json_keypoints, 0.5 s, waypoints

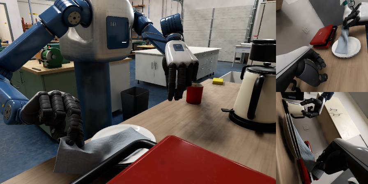R 648 -589 104, 92 -22 -31, 38 54 75, 0, tips 18 53 178, 34 69 178, 4 73 179, -15 61 79, -31 59 72. L 688 -213 133, 2 -2 -100, -73 68 -3, 25, tips 21 -44 177, 33 -90 178, 9 -90 178, -14 -57 94, -30 -56 85. Camera 989 -747 344, -62 71 -32, 75 66 0
{"right": {"points": [536.9, -562.4, 140.6, 644.0, -594.7, 96.2, 651.6, -583.9, 111.2], "thumb": [17.7, 53.4, 177.7], "index": [34.1, 68.7, 177.7], "middle": [4.0, 72.8, 178.9], "ring": [-14.6, 60.8, 79.3], "little": [-31.1, 59.2, 71.9]}, "left": {"points": [684.8, -210.2, 253.0, 671.3, -197.9, 132.3, 703.9, -228.3, 133.8], "thumb": [21.1, -43.7, 176.8], "index": [33.4, -89.6, 178.3], "middle": [8.9, -89.7, 178.0], "ring": [-13.8, -57.1, 93.7], "little": [-30.3, -55.5, 84.6]}}

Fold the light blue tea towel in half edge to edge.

{"right": {"points": [532.9, -549.9, 143.0, 645.1, -582.1, 113.6, 650.7, -565.8, 123.8], "thumb": [25.4, 92.2, 162.0], "index": [28.7, 53.4, 171.4], "middle": [7.1, 55.7, 169.7], "ring": [-15.0, 61.3, 79.0], "little": [-30.0, 58.2, 73.2]}, "left": {"points": [684.7, -210.6, 253.0, 671.0, -198.1, 132.3, 703.9, -228.7, 133.8], "thumb": [21.2, -43.4, 176.9], "index": [33.2, -90.3, 178.6], "middle": [8.9, -90.2, 178.1], "ring": [-13.8, -57.1, 93.8], "little": [-29.5, -55.8, 84.9]}}
